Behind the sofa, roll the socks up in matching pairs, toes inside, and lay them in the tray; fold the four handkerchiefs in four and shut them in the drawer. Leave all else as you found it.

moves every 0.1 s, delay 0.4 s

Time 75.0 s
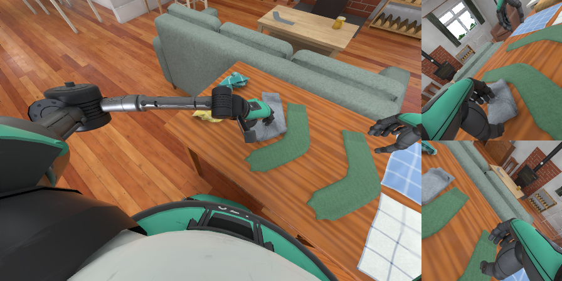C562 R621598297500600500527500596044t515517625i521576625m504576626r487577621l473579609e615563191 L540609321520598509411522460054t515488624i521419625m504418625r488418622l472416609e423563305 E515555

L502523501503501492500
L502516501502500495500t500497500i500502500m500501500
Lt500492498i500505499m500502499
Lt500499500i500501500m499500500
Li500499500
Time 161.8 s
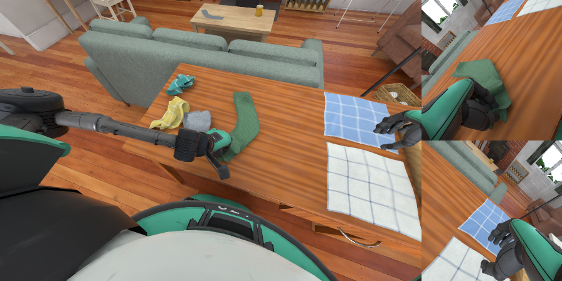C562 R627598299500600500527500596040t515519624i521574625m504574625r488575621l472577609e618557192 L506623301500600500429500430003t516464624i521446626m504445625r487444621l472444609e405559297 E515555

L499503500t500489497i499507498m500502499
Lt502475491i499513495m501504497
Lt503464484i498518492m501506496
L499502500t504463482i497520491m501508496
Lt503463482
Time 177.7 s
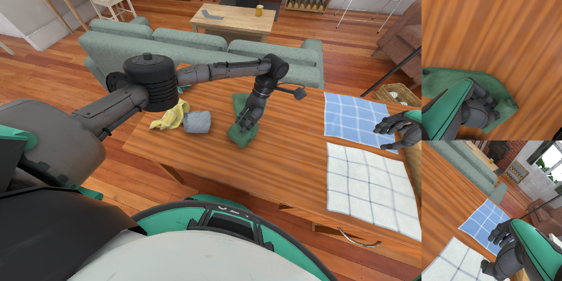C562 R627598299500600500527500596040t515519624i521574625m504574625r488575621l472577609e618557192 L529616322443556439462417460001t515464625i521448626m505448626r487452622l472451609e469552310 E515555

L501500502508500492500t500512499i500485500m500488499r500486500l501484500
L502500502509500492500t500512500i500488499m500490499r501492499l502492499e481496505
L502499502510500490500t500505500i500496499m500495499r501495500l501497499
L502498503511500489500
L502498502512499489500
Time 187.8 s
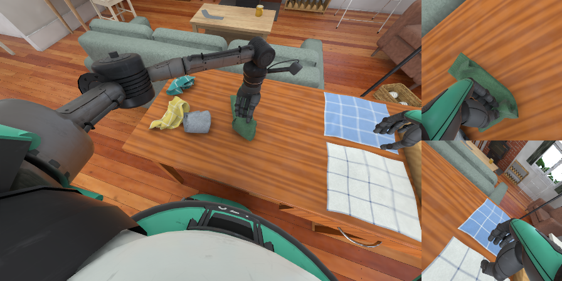C562 R627598299500600500527500596040t515519624i521574625m504574625r488575621l472577609e618557192 L532610330488576436484435426001t515462625i522446626m503447626r487453622l472452610e454553313 E515555

L499503504
hold
hold
L500500501504500500500m501506497l500499500
L500500501507500500500t501487495i499506497m501501498r500495500l499495500
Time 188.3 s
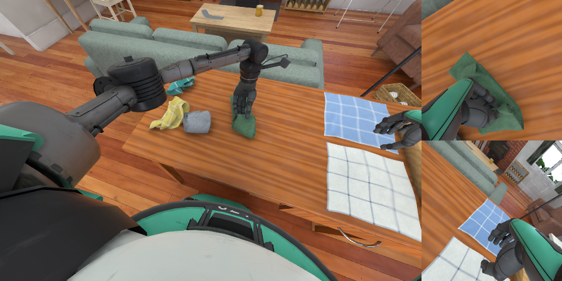C562 R627598299500600500527500596040t515519624i521574625m504574625r488575621l472577609e618557192 L533616338497569428497428431000t515462625i522446626m503447626r487453622l472452610e461554312 E515555

L500500502509500499500t501502498i499494499m501492499r500488500l498484501
L500499502509500499500t500512499i499489499m501489499r500480500l500480500
L500499502512500499500t500515500i500486500m500487500e489495504
L500498502514500500500r500489500
L500498502513500499500t500505500i500495500l501496499
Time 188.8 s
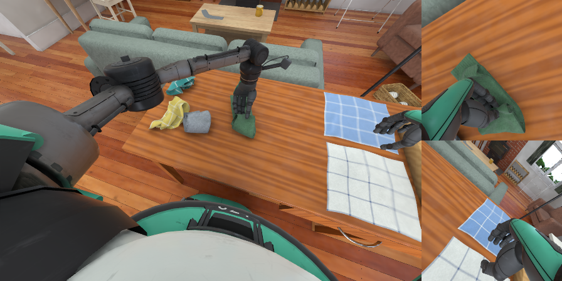C562 R627598299500600500527500596040t515519624i521574625m504574625r488575621l472577609e618557192 L533616339497574433497433426001t515461625i521445626m504445626r487451622l472449610e459554312 E515555

L500498502511500499500m500499500
L500499503509500500500i500501500
L500499503507500500500
L500499502504500500500
L500499501502500500500
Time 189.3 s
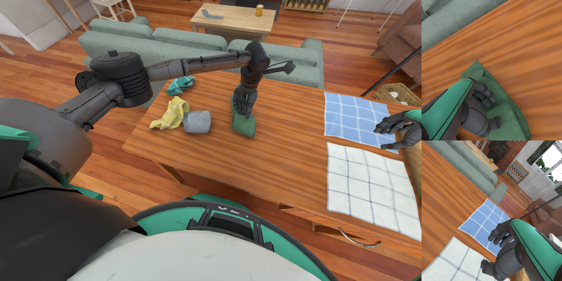C562 R627598299500600500527500596040t515519624i521574625m504574625r488575621l472577609e618557192 L533615341498587451496451413029t515475624i521431625m504431626r487431622l473430609e453552314 E515555

hold
hold
hold
L500488498507501499500t500506501i500494500m500494500r500494500l500494500
L499477496514502499500i500493500m500493500r500493500l500493500
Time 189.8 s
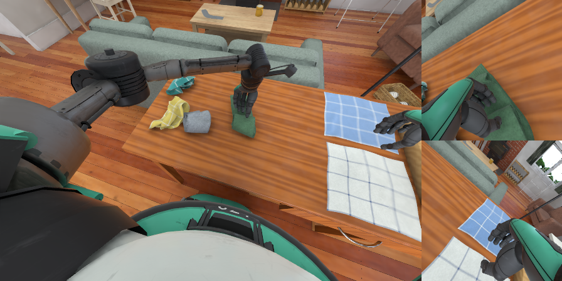C562 R627598299500600500527500596040t515519624i521574625m504574625r488575621l472577609e618557192 L533615342498591459496459409029t515475624i521432626m504431625r487431622l473429609e451552314 E515555

L499476495517503499500t500506500
L499483494516504498500
L499489491516505498500
L498493487516505498500e490494501
L498496481515505498500
L497497477515505498500
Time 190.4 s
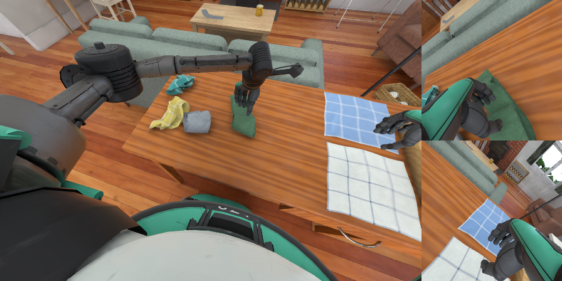C562 R627598299500600500527500596040t515519624i521574625m504574625r488575621l472577609e618557192 L533608342499597474494474404040t515481625i521425626m504425626r487425622l473423609e448549315 E515555

L497498472515506498500
L497499472514506498500
L498500482509503499500
L499501493
L500501499500500500500
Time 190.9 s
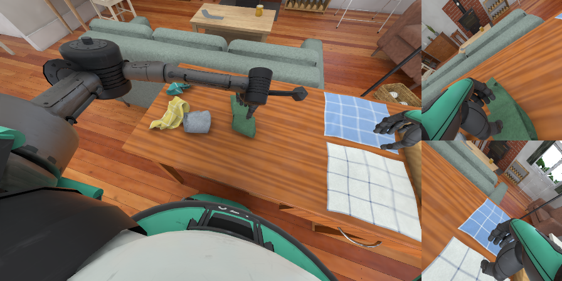C562 R627598299500600500527500596040t515519624i521574625m504574625r488575621l472577609e618557192 L532605335501600504484504401042t515482624i521425626m504424626r487424622l473422609e442547315 E515555

hold
L499500499501501500500t500501500i500499500m500499500r500499500l500499500
L495504494505504498500e493498500
L491508488509508497500
L490512487510510496500
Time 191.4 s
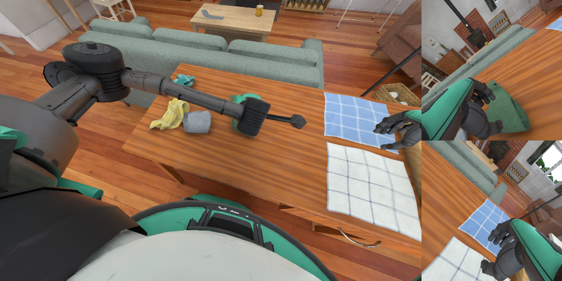C562 R627598299500600500527500596040t515519624i521574625m504574625r488575621l472577609e618557192 L532605328504598517479518404042t515482624i521425626m504424626r487424622l473422609e442549315 E515555

L492515490510510496500
L495517494510508497500
L498519497509506497500
L500522500508504497500e502511497
L501523502506501497500e505512497
